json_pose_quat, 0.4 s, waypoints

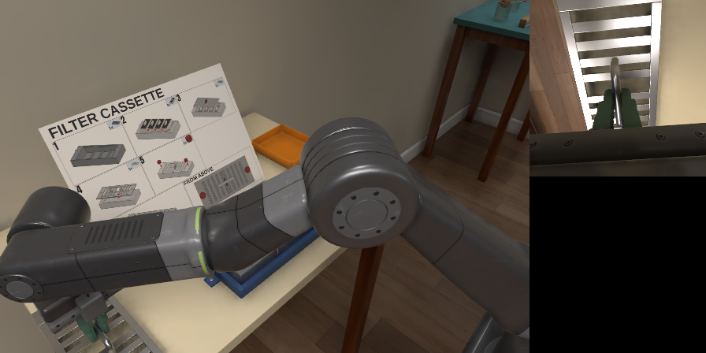R 604 456 912, 0 0 -100, -4 -100 0, 9. Base. Camera 155 560 1496, 54 -59 -60, -74 -67 0
{"arm": {"position": [0.604, 0.456, 0.912], "rotation": [0.001, 1.000, -0.022, 0.001], "gripper": 0.009}, "base": [0.000, 0.000, 0.000]}

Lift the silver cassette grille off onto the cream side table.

{"arm": {"position": [0.605, 0.456, 0.899], "gripper": 0.000}}
